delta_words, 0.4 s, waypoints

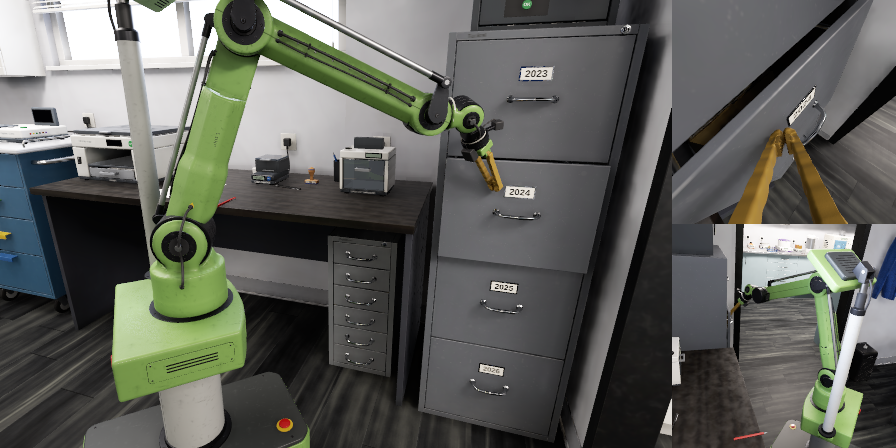R 454 259 1103, 53 78 33, 52 0 -85, 0. Camera 1171, 0 32 95, 100 0 0

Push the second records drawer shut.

R right 2 away 8 tipaway 0 open 1
